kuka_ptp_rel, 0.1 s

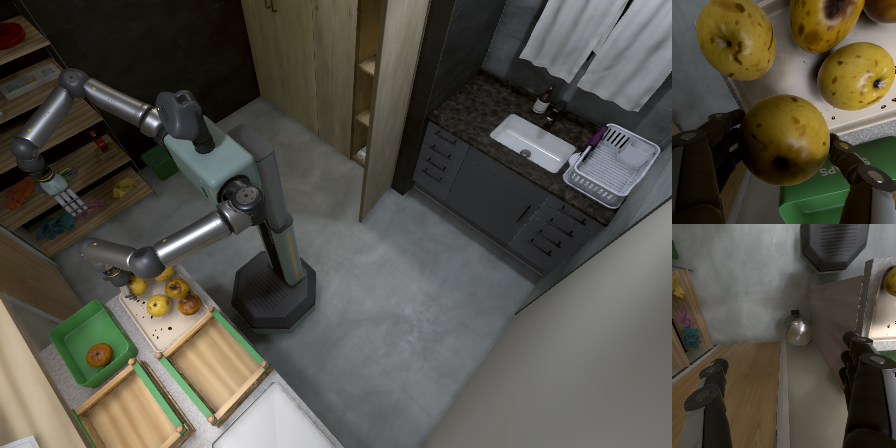R joints -37 126 28 98 -71 26 33, 505 -454 1212, 0 0 -100, 0 100 0, 126, tips 0 -75 145, 23 74 147, 0 74 147, -23 74 147. L joints 90 -5 -110 69 -70 8 49, 540 -74 1023, 0 -2 -100, 43 90 -2, 93, tips 0 55 145, 23 -51 146, 0 -55 146, -23 -49 147. Torso joints 916. Base. Camera 367 916 2427, -38 -37 -85, -70 71 0

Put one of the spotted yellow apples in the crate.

R: PTP_REL {A1 0.09, A2 0.12, A3 0.03, A4 -0.11, A5 -0.11, A6 0.17, A7 -0.06}
L: PTP_REL {A1 2.77, A2 1.46, A3 0.61, A4 2.64, A5 -0.86, A6 1.69, A7 0.94}
L: GRIP(78.1)
SET_torso({t1 -1.5})
